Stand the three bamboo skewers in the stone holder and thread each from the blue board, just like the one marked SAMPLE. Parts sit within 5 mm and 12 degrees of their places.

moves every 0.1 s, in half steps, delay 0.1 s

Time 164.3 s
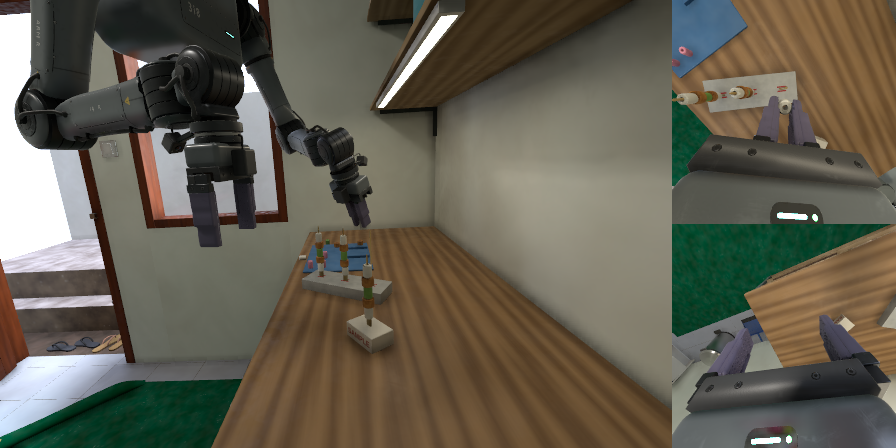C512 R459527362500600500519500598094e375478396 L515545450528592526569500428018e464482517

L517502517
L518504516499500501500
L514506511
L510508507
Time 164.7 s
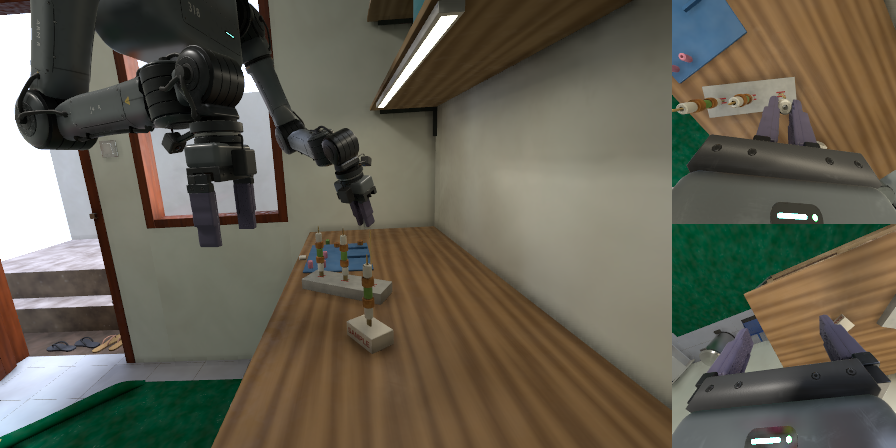C512 R459527362500600500519500598094e375478396 L518546453527593526569500428018e462482518

L504510504
L501514501
L500520500
L500526500
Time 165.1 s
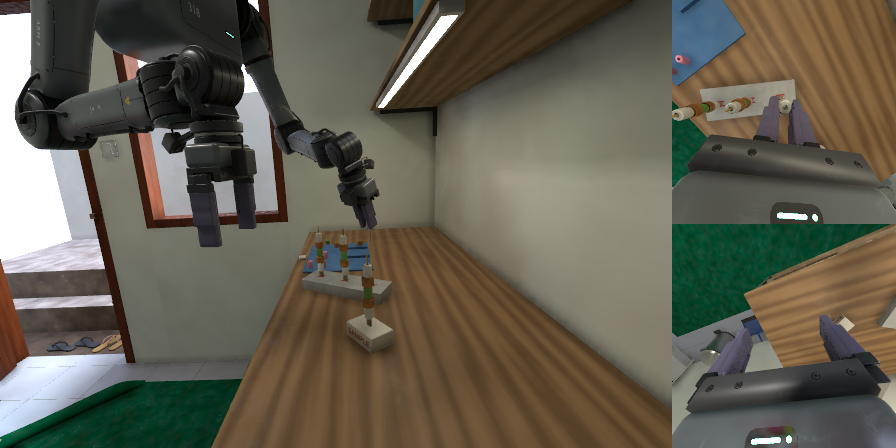C512 R459527362500600500519500598094e375478396 L519548454527593526569500428018e462482518

L499538501
L499550501
L499564499
L500576497e493506467
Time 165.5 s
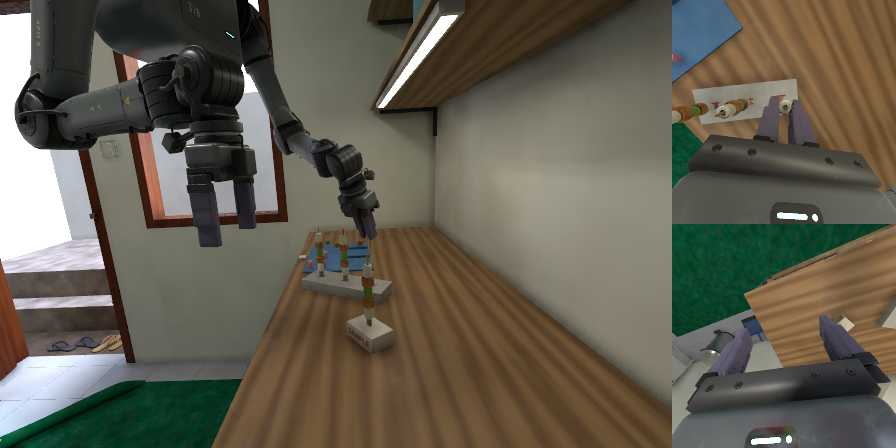C512 R459527362500600500519500598094e375478396 L519558454527593526569500428018e462483515

L500588500e491506458
L499592501
L500576500
L501552499
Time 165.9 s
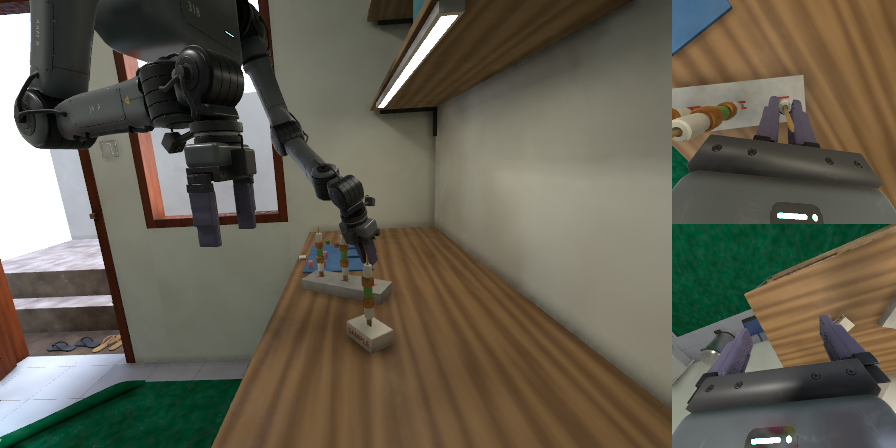C512 R459527362500600500519500598094e375478396 L519578454527593526569500428018e461483505

L500530500
L499514501
hold
hold
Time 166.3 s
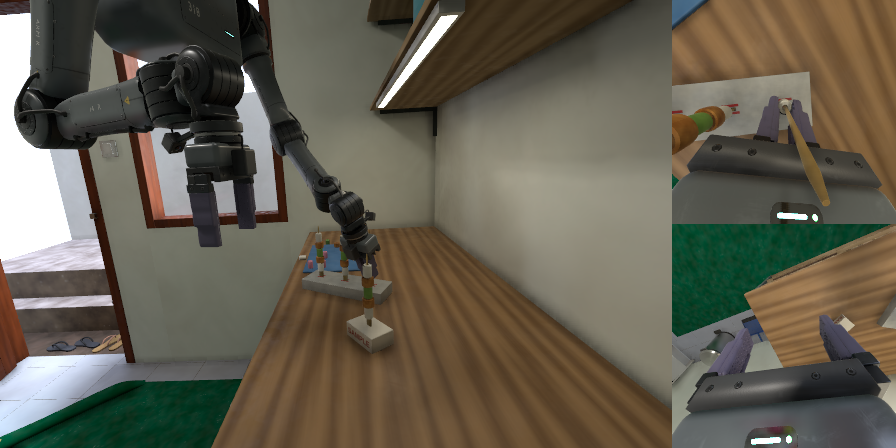C512 R459527362500600500519500598094e375478396 L519583454527593526569500428018e461483502

hold
L500500500500500500511
hold
hold
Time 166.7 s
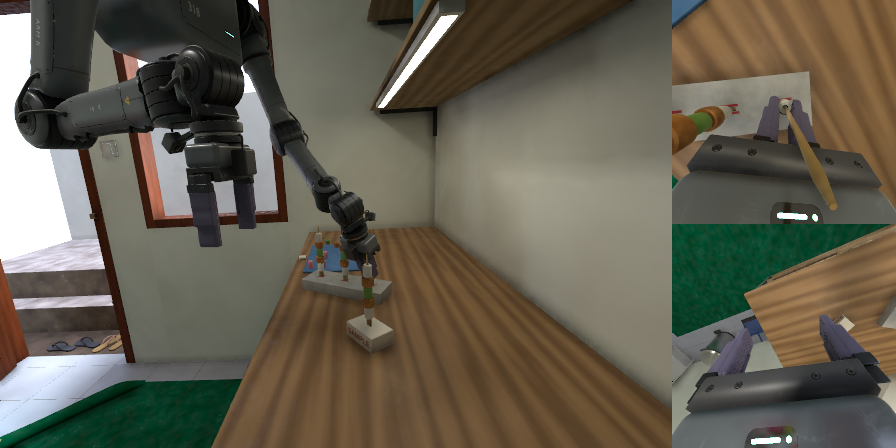C512 R459527362500600500519500598094e375478396 L519583454527593526569500428018e461483502

hold
hold
hold
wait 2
L483490486500500500511
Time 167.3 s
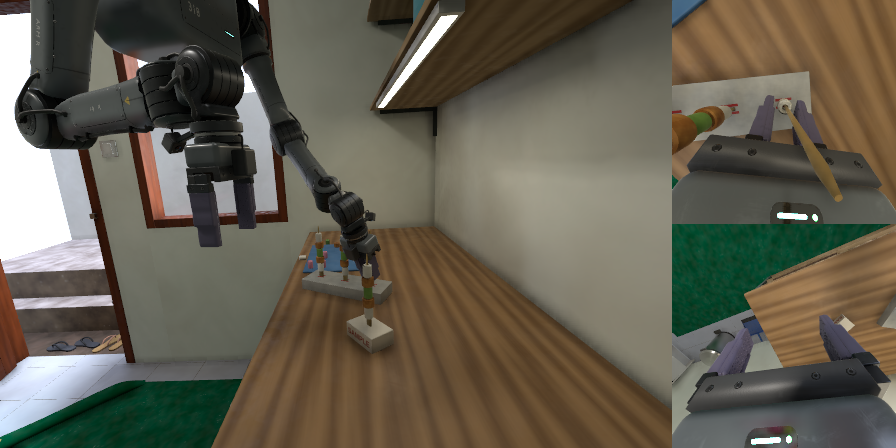C512 R459527362500600500519500598094e375478396 L519583454527593526569500428029e461483502

L467472470
L465444473
L472418486
L484402504
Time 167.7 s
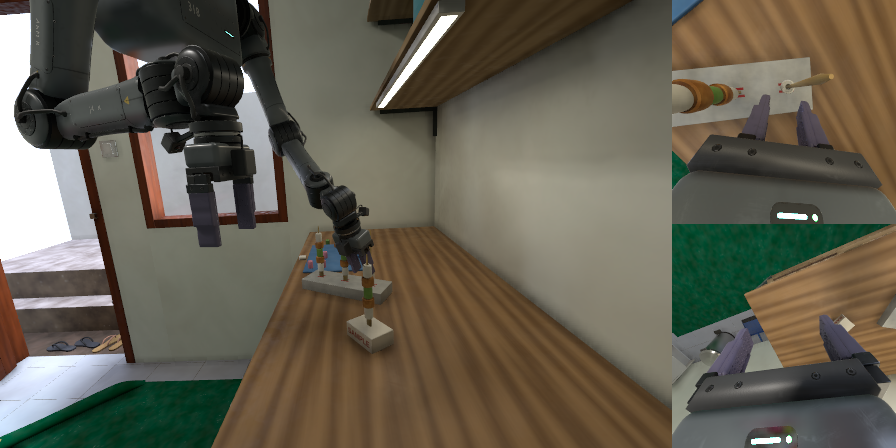C512 R459527362500600500519500598094e375478396 L513574449527593525569500428040e460484508

L494396514
L500392520
L499398527
L493420552
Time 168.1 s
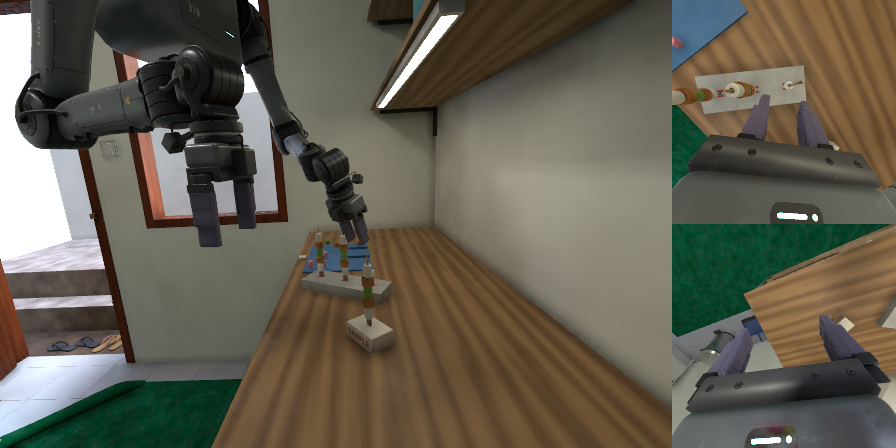C512 R459527362500600500519500598094e375478396 L511551452527593525569499427040e461481521

L489446582
L488474600
L486494608
L486500610
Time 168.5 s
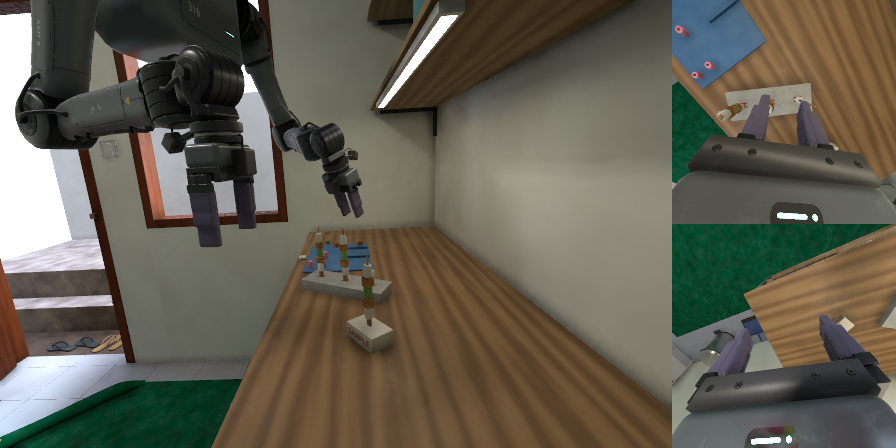C512 R459527362500600500519500598094e375478396 L509541470527593525569500428040e454477539

L486500610
L486500610
L485502609
L485508606
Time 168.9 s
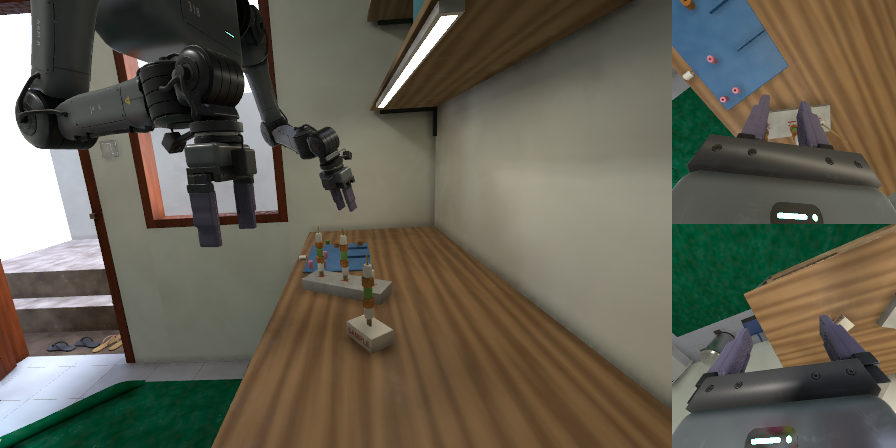C512 R459527362500600500519500598094e375478396 L505541494527593525569500428040e436471553

L488516603e401484512
L488530600e400494488
L488546595e411498473
L489558593e431498470
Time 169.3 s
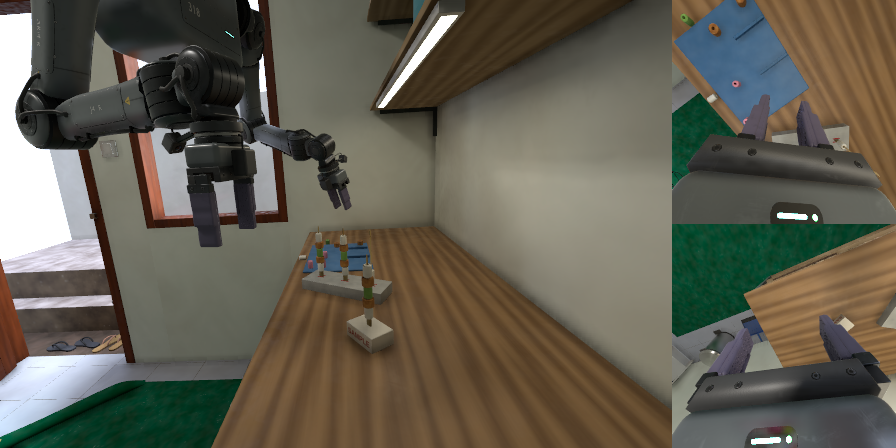C512 R459527362500600500519500598094e375478396 L502546517527593525569500428040e414469551

L488560592e452498475
L485562589e469498483
L486562588e483500492
L489560588e496500499
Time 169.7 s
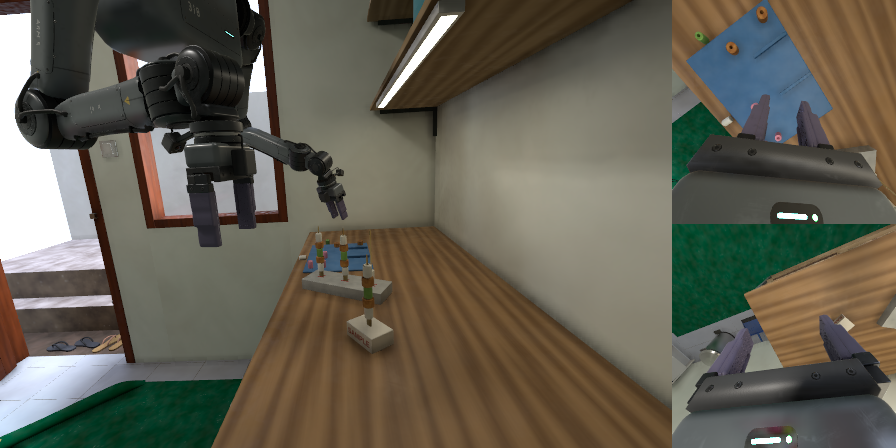C512 R459527362500600500519500598094e375478396 L499560537527593526569500428040e406469547

L489560588e506500503
L487560589e514502506
L487560589e520504508
L487556583e525504508
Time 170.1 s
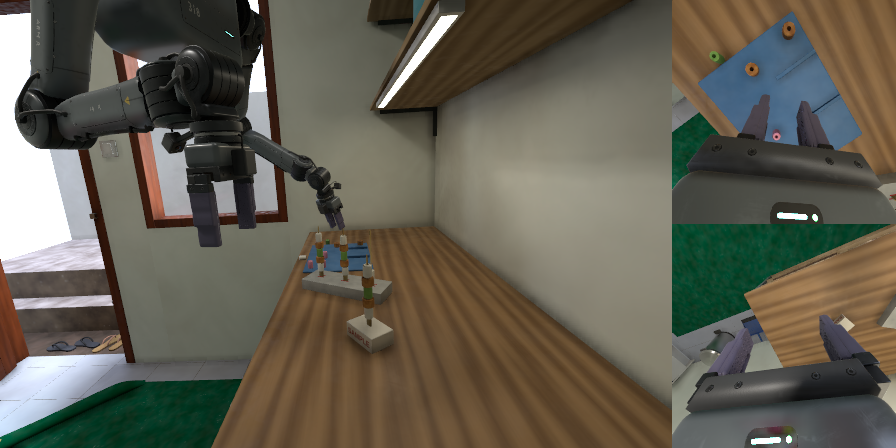C512 R459527362500600500519500598094e375478396 L497573557527593526569500428040e409470548

L489552576
L493540558
L493526538
L496512518
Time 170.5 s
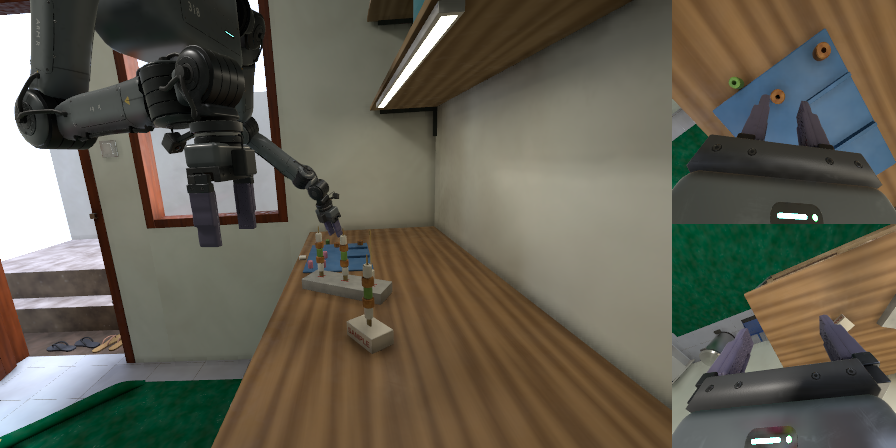C512 R459527362500600500519500598094e375478396 L495584572527593525569500428040e415471549

hold
hold
hold
hold
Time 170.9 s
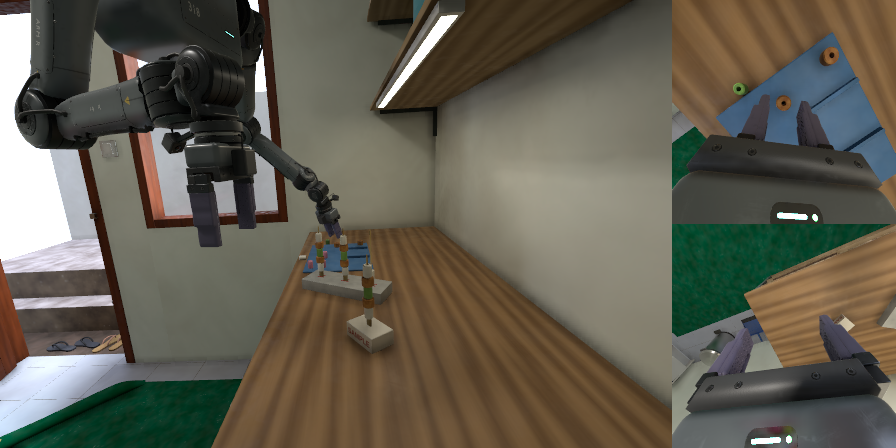C512 R459527362500600500519500598094e375478396 L494585574527593526569500428040e415471549

L501514499
L504530499
L504534499
L501532499
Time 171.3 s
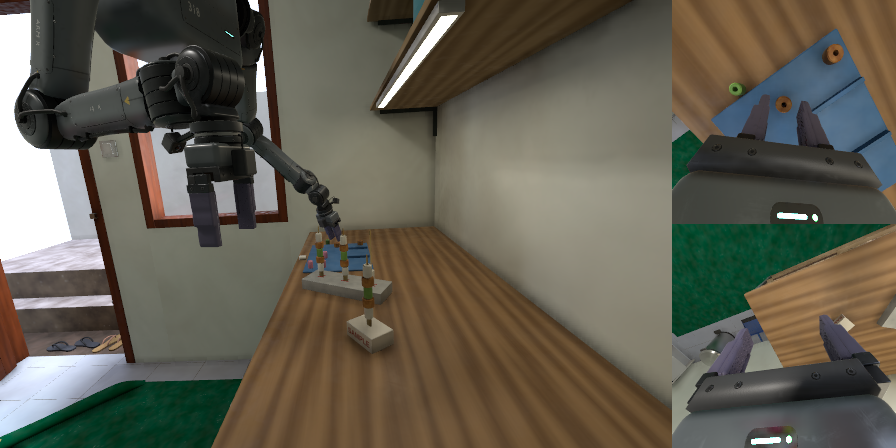C512 R459527362500600500519500598094e375478396 L495590574527593526569500428040e419473548

L500528500
L500522500
L500512500
hold
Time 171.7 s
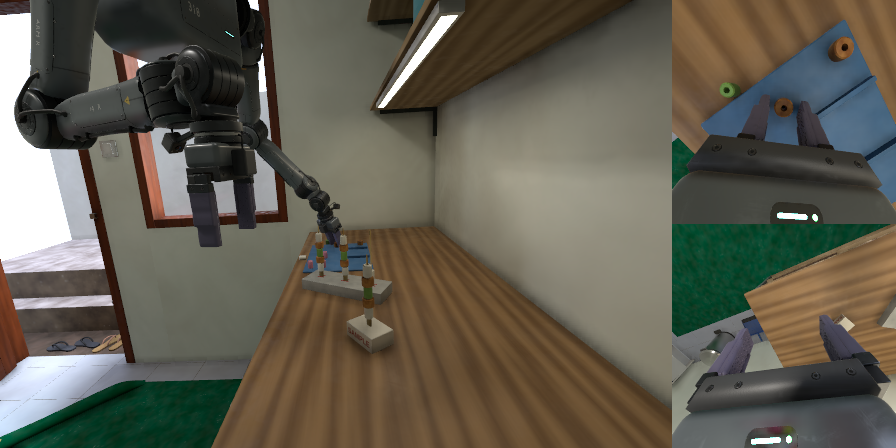C512 R459527362500600500519500598094e375478396 L495595574527593526569500428040e423475546

hold
L500500500500500500480
hold
hold
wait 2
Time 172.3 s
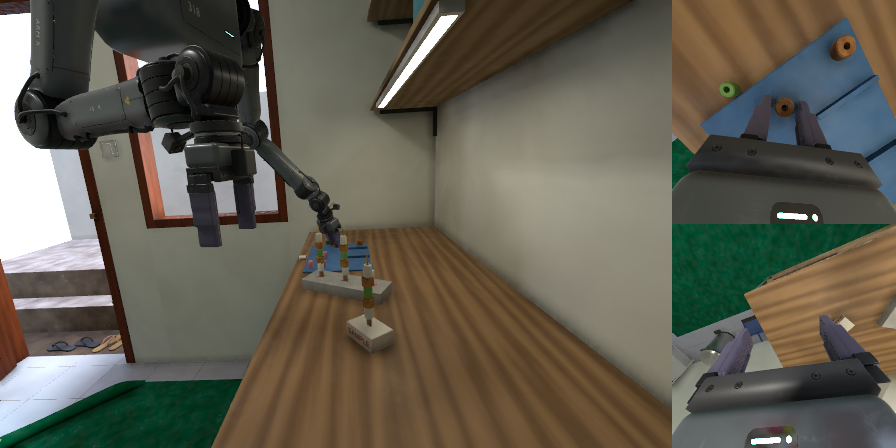C512 R459527362500600500519500598094e375478396 L495595574527593526569500428025e423475546

hold
hold
hold
L500476494
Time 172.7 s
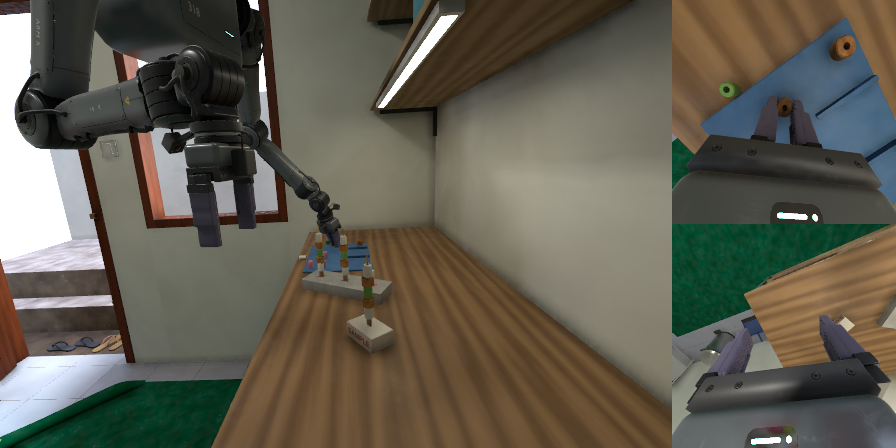C512 R459527362500600500519500598094e375478396 L495595574527593526569500428021e423475546

L501452487e460486509
L504440467
L510434442
L514434426
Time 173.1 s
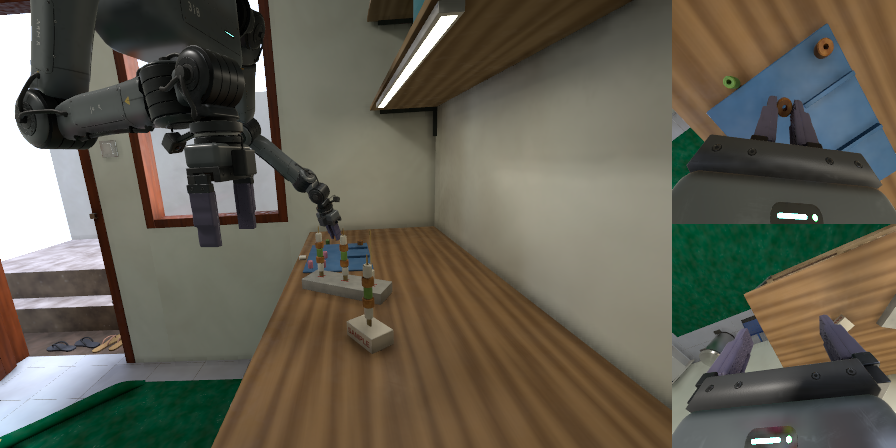C512 R459527362500600500519500598094e375478396 L496582566527593526569500427021e413471548

L514438421
L513440417e475498489
L514438415e480500489
L514438415e490500493
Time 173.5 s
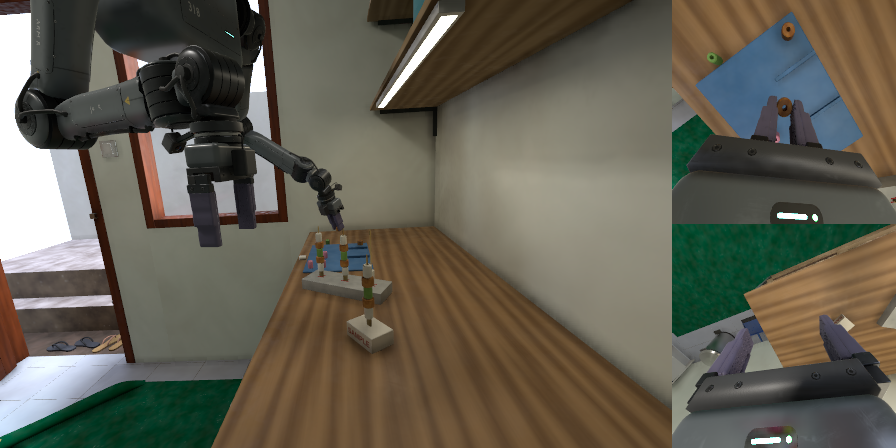C512 R459527362500600500519500598094e375478396 L499568548527593526569500428021e407470546

L514440418e499500499
L514440418e508502503
L515438417e520502511
L515438417e537502520
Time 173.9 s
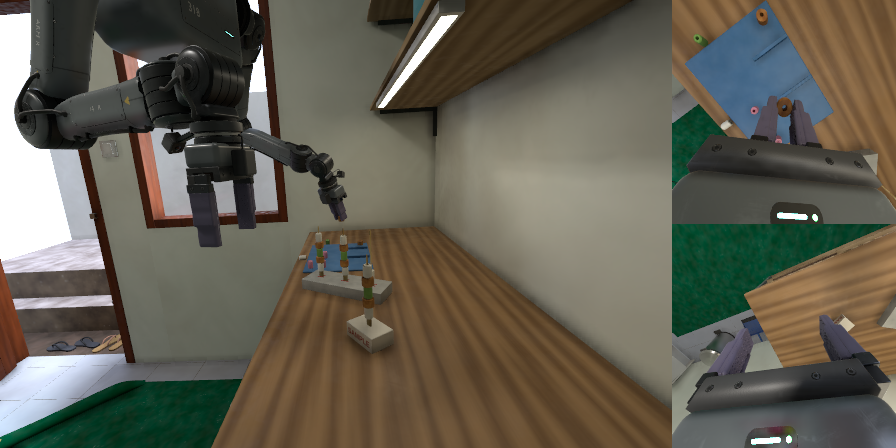C512 R459527362500600500519500598094e375478396 L502554530527593526569500428021e409470547

L515440417e555500527
L515448411e575502530
L515458408e592504524
L517474404e603510507
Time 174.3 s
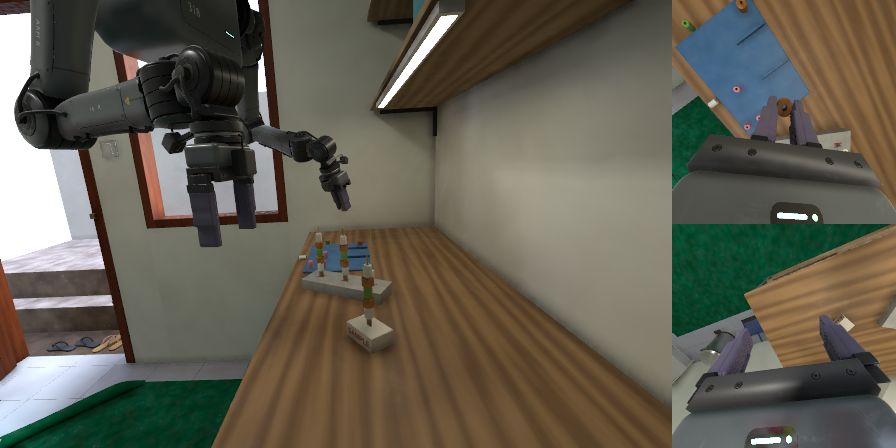C512 R459527362500600500519500598094e375478396 L505542510527593526569500428021e425470554

L517488401
L515496397
L515500397
L517500395
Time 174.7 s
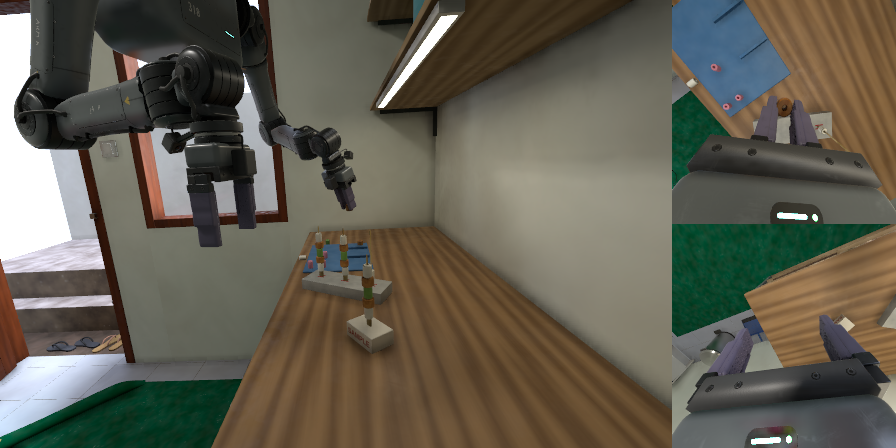C512 R459527362500600500519500598094e375478396 L509541488527593526569500428021e446474548

L517500395
L517500395
L515502397
L515508402
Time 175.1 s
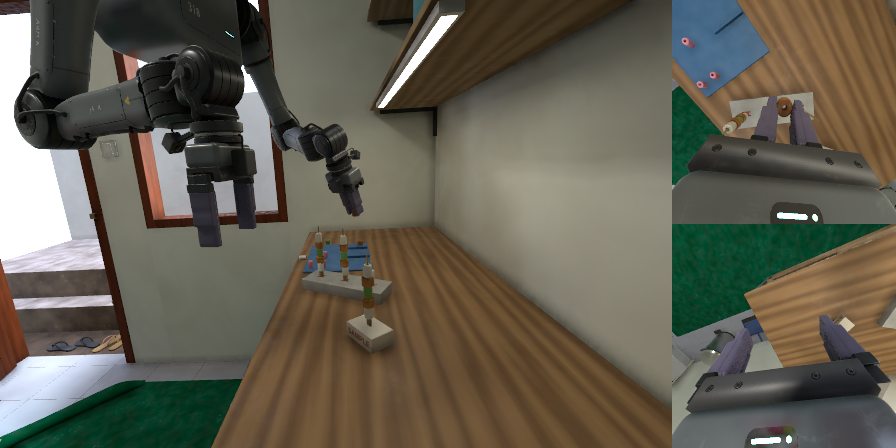C512 R459527362500600500519500598094e375478396 L512541465527593526569500428021e459479531

L513514414
L508518438
L506516460
L503510483
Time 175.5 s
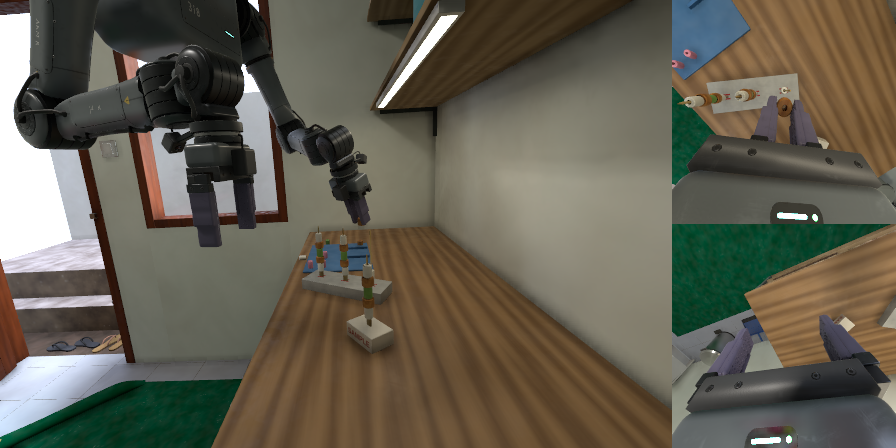C512 R459527362500600500519500598094e375478396 L515544450527593526569500428021e464481517

hold
hold
hold
hold
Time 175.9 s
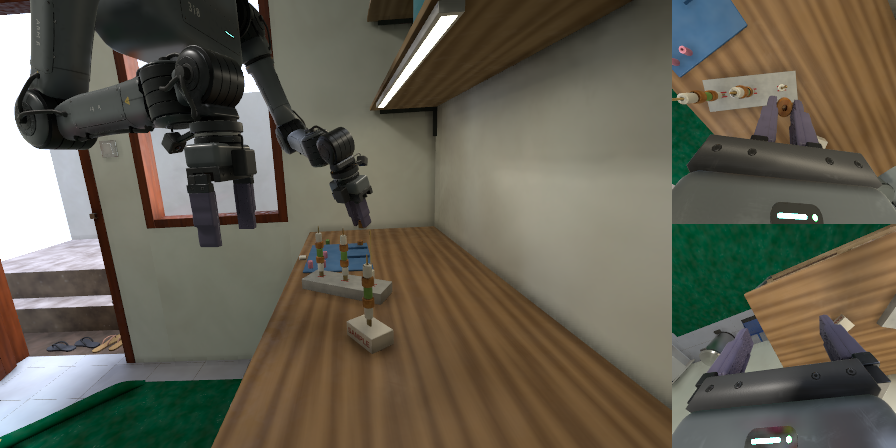C512 R459527362500600500519500598094e375478396 L515545449527593526569500428021e464482517

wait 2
L507500507
L514500514
L518502518
L517506517
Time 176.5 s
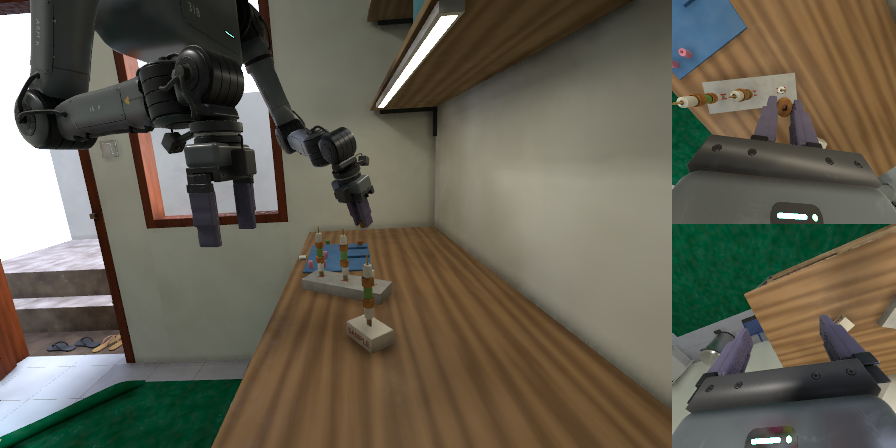C512 R459527362500600500519500598094e375478396 L517545451527593526569500428021e463482518

L516506513
L511506508
L507510504
L501516501
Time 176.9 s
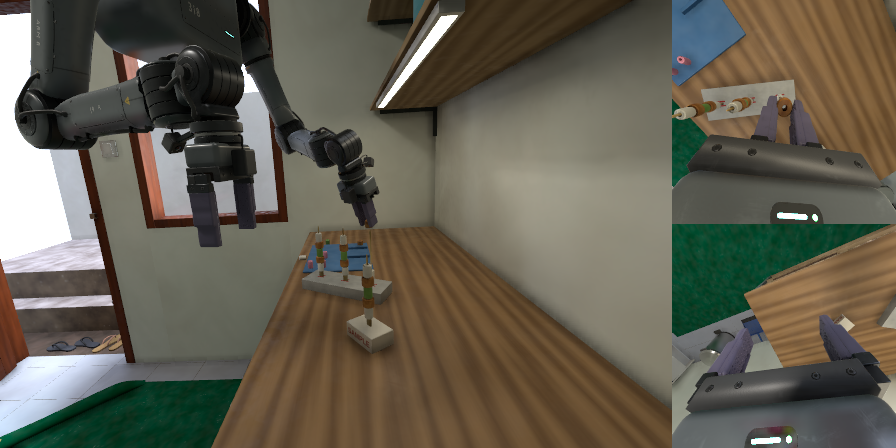C512 R459527362500600500519500598094e375478396 L520546454527593526569500428021e463482518

L499520499
L499526499
L500538500
L500550500
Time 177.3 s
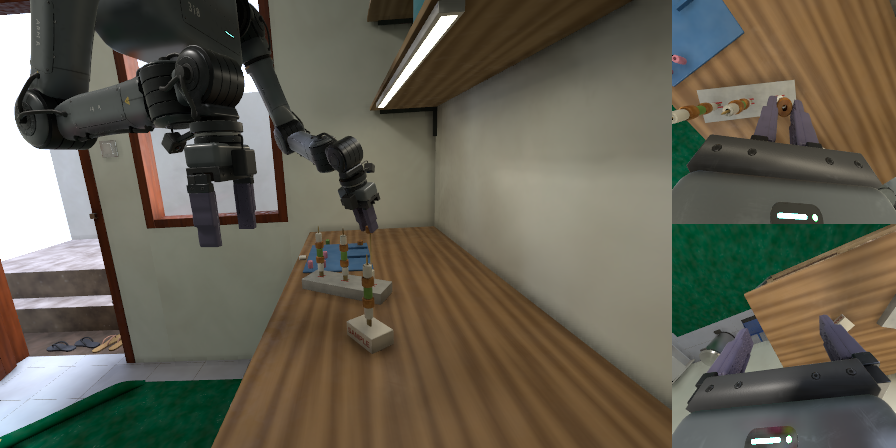C512 R459527362500600500519500598094e375478396 L520552454527593526569500428021e462482517

L497564500
L499574499e490508467
L500572500
L500560500
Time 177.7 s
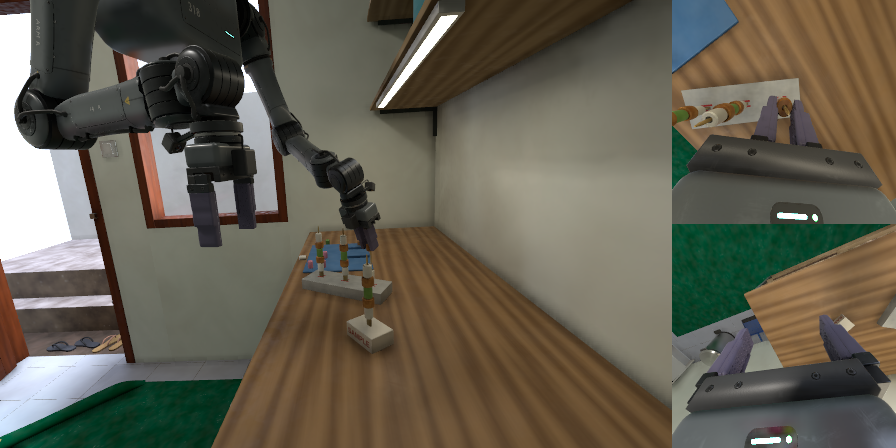C512 R459527362500600500519500598094e375478396 L520567454527593526569500428021e460484510

L500544500
L500530500
L500518500
L500510500
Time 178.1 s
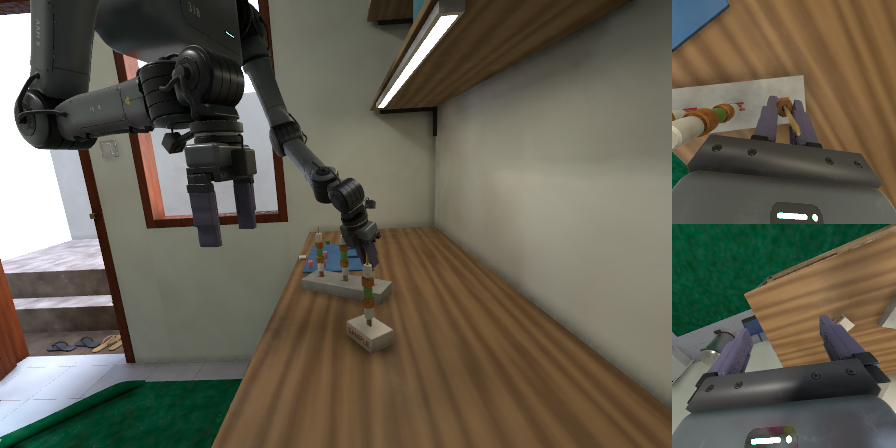C512 R459527362500600500519500598094e375478396 L520576454527593526569500428021e460484506

hold
L500500500
hold
hold
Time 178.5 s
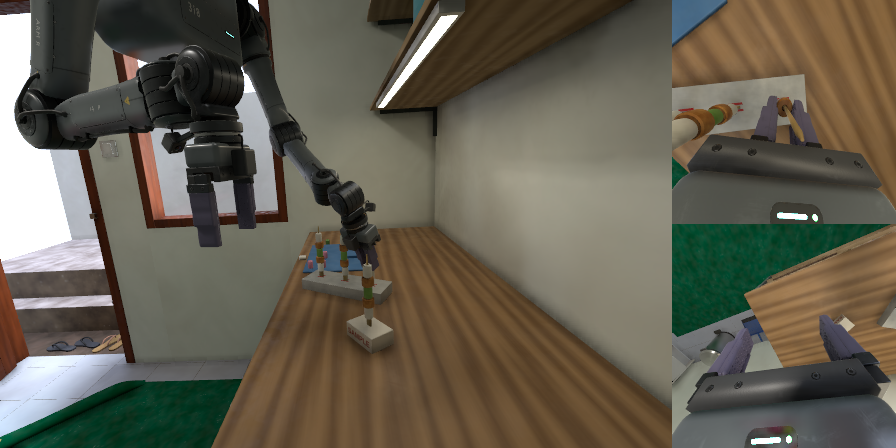C512 R459527362500600500519500598094e375478396 L520577454527593526569500428021e460484506

hold
L500500500500500500515
hold
hold
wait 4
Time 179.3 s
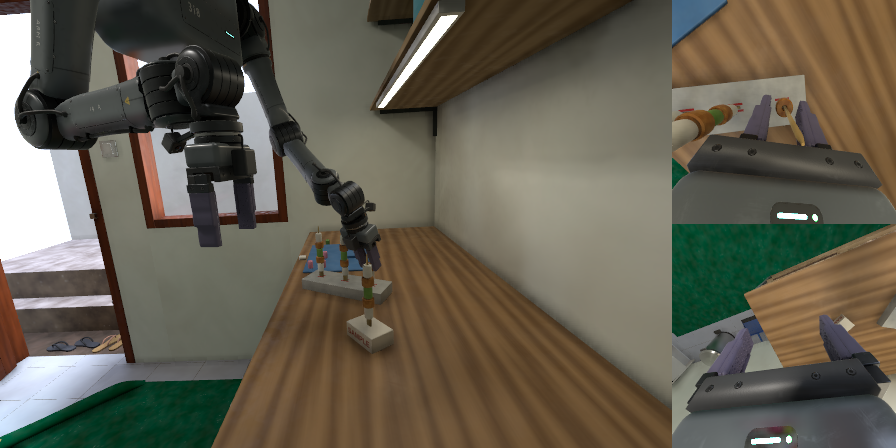C512 R459527362500600500519500598094e375478396 L520577454527593526569500428036e460484506

hold
L484490484500500500497
L469474472
L463446475501500499500
L470420490
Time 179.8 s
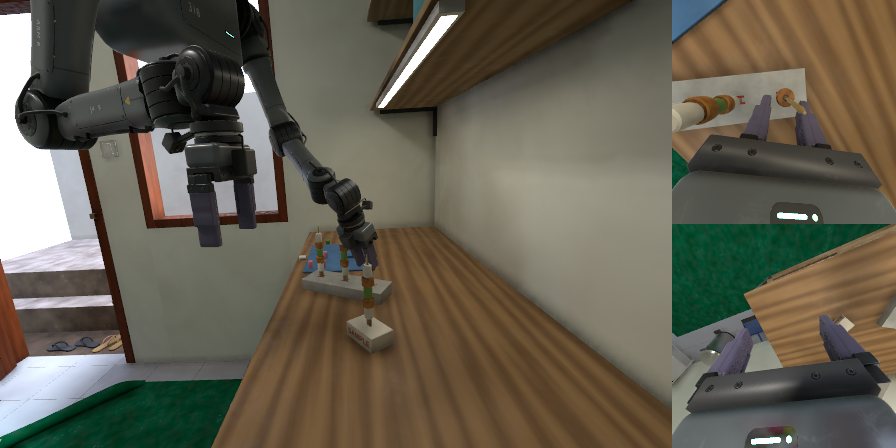C512 R459527362500600500519500598094e375478396 L515572450527593526569500428036e460484508

L482404507503498500500
L492398523503496500500
L494400537501496499500
L493414552503496497500
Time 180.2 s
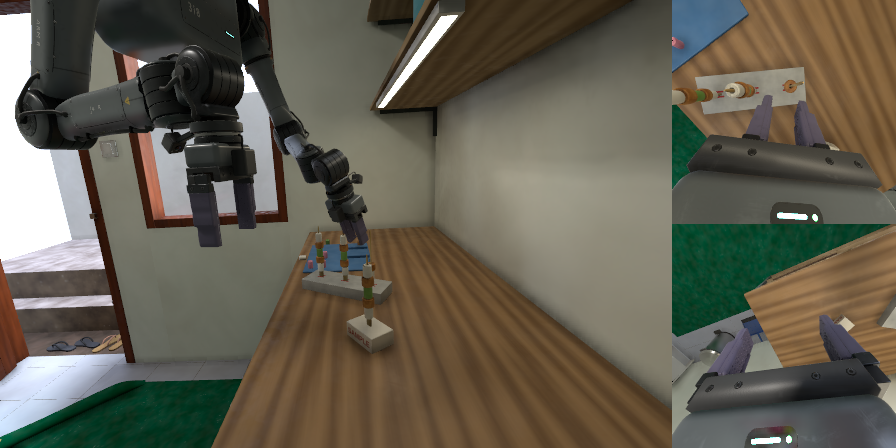C512 R459527362500600500519500598094e375478396 L511551452528592527570499429033e463481521

L487446575504496499500
L483476596503494500500
L480494608503492500500e475472585
L482498609503494497500
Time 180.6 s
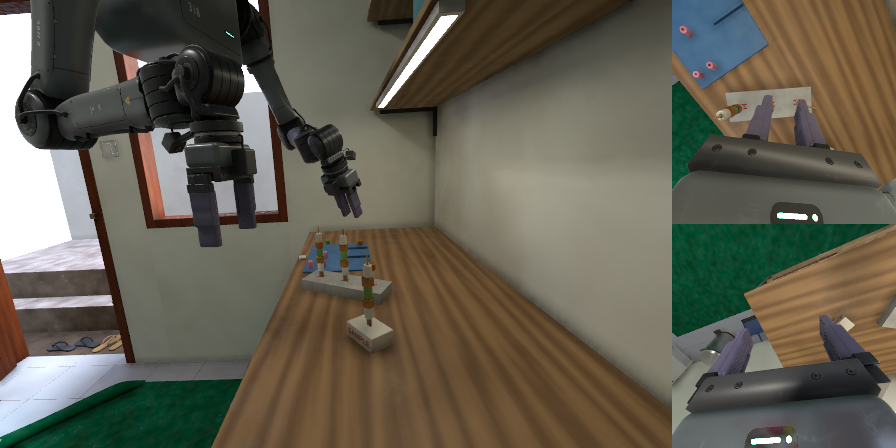C512 R459527362500600500519500598094e375478396 L508541470528591529573500431033e460476539

L482500606503494497500
L480500608503492500500
L480500608503490500500
L480500608503490497500
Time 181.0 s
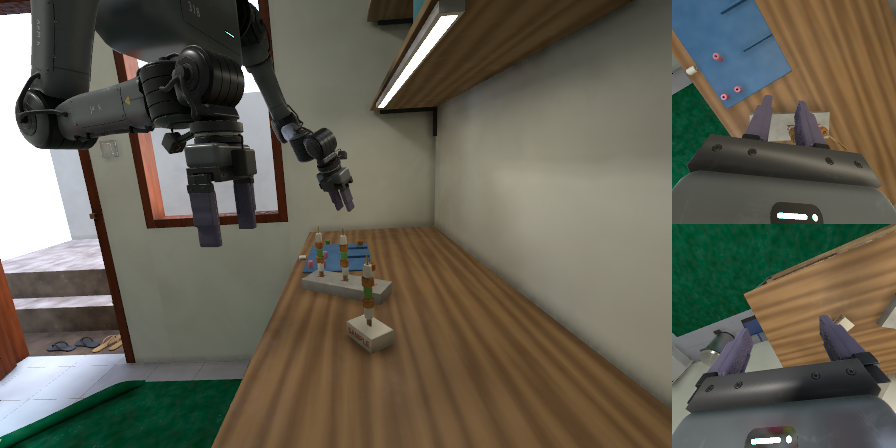C512 R459527362500600500519500598094e375478396 L504540494527591532576500435033e449468555

L479504606503490497500
L480510605501490499500
L480522599501488499500
L480538596503488497500
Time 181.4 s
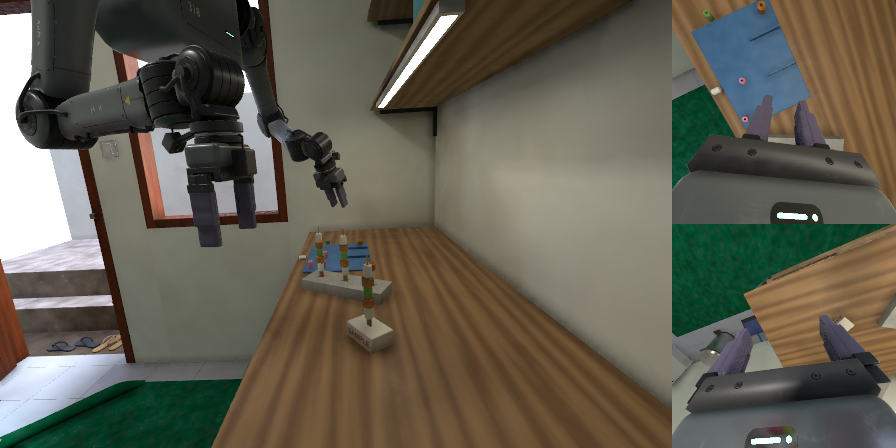C512 R459527362500600500519500598094e375478396 L499542518525590535581500442033e429464562

L483550593504488499500e411510471
L483556593504486499500
L482558589503484497500
L482558589503484497500
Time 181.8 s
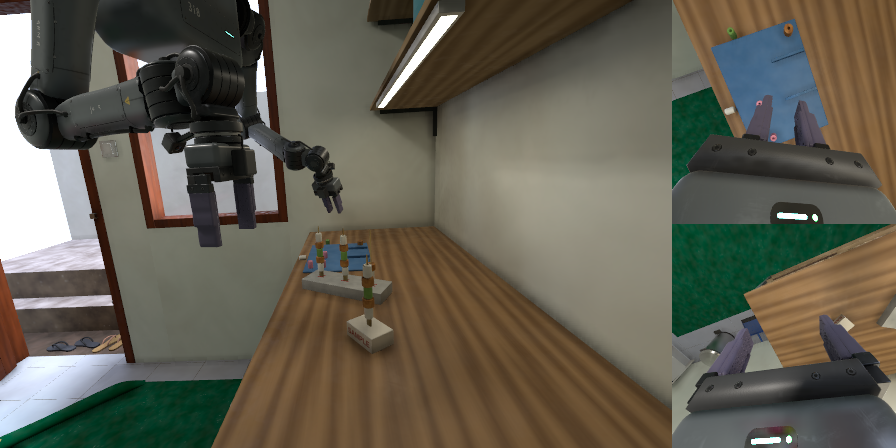C512 R459527362500600500519500598094e375478396 L495553539522589540587500451033e411466554

L482558589501484499500
L482558589501484499500e480516466
L479556589503484500500e493516470
L480556588503482500500
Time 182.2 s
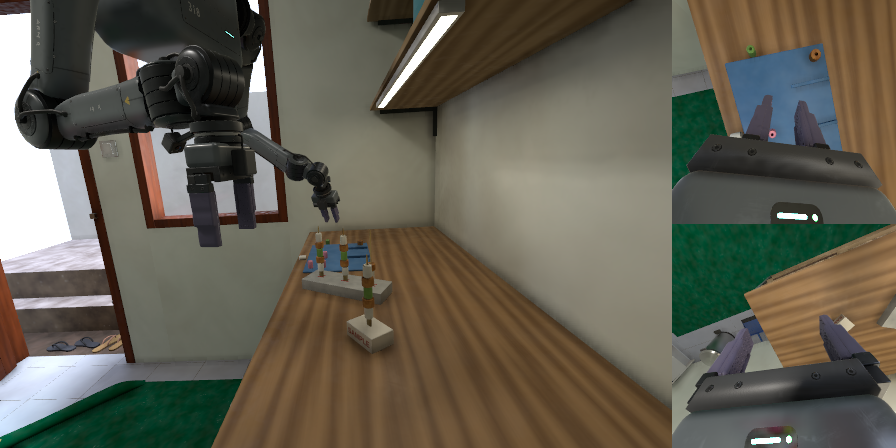C512 R459527362500600500519500598094e375478396 L491566559518588544592500462033e407469547

L482556589501482499500
L482556586501482499500
L482552583503480500500
L483548576503482500500
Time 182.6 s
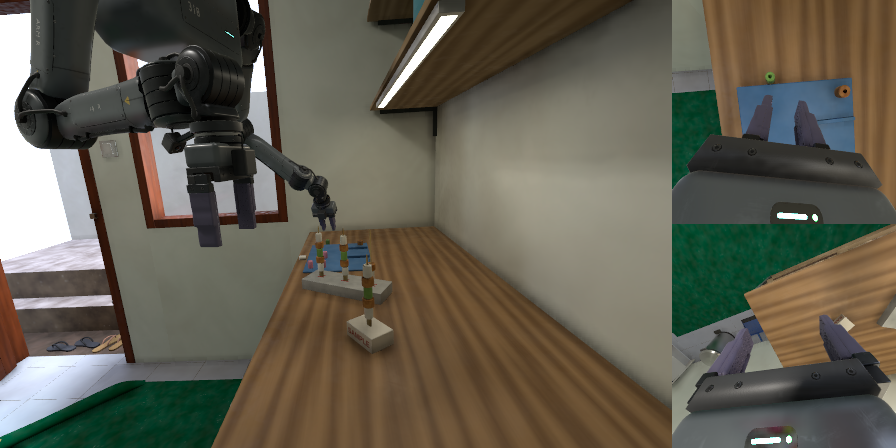C512 R459527362500600500519500598094e375478396 L487579579512587548597500475033e413473544

L487536558501486499500
L490522538501490499500
L496510518
hold
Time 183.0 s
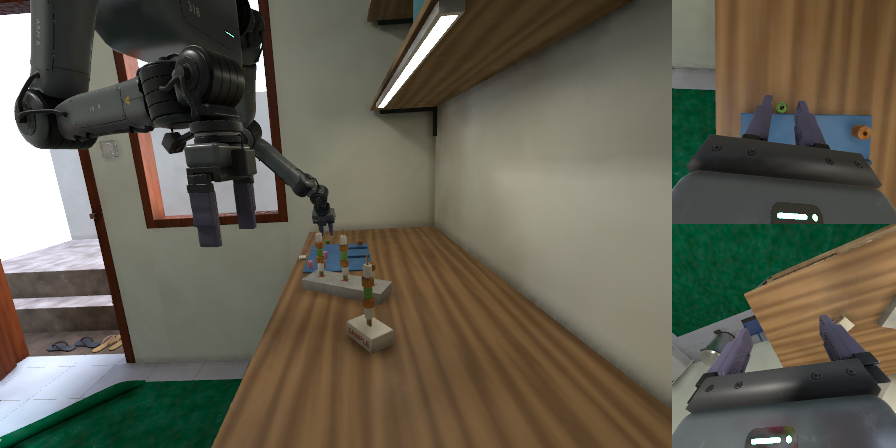C512 R459527362500600500519500598094e375478396 L484586590507587549599500485033e418475544

L500500500
hold
hold
L500514500
L500530500
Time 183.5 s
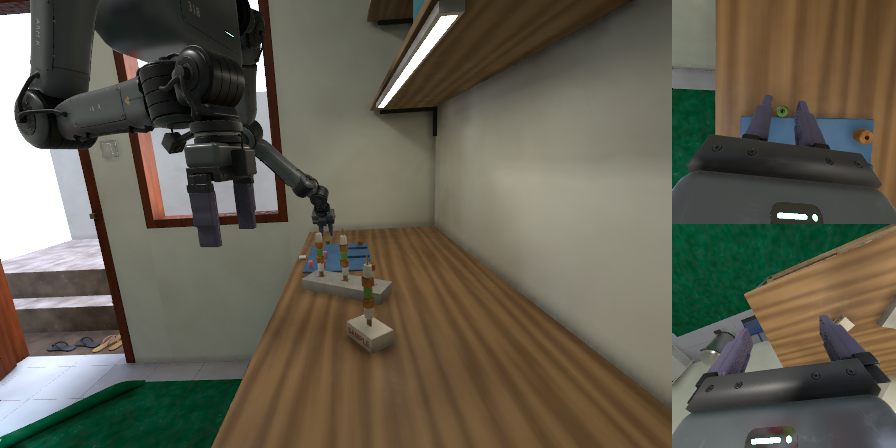C512 R459527362500600500519500598094e375478396 L484587591508587550599500485033e419476543

L501534499
L501532499
L501528499
L500522500
